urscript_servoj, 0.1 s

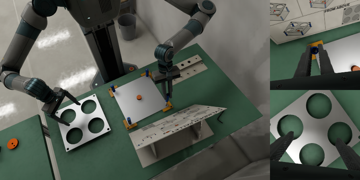R joints 19 56 -15 123 -113 95 -6, 504 -364 107, 21 21 -95, 71 -71 0, 113. L joints 72 35 -81 108 -124 82 62, 661 132 124, 37 -7 -93, -18 -98 0, 17. Torso joints 800. Base. Camera 1015 -162 1013, -46 15 -87, 44 90 -7
servoj([0.3268, 0.9753, -0.2596, 2.1450, -1.9651, 1.6599, -0.1094]) # right
rq_move(30) # right
servoj([1.2618, 0.6146, -1.4192, 1.8819, -2.1599, 1.4264, 1.0785]) # left
rq_move(220) # left
set_torso([0.800])
set_base([0.000, 0.000, 0.0000])

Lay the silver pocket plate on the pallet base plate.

servoj([0.2977, 0.9297, -0.3087, 2.0902, -2.0473, 1.6023, -0.1470]) # right
servoj([1.2117, 0.6085, -1.4405, 1.8563, -2.2200, 1.3833, 1.0783]) # left
rq_move(254) # left
set_base([0.000, 0.000, -0.0003])
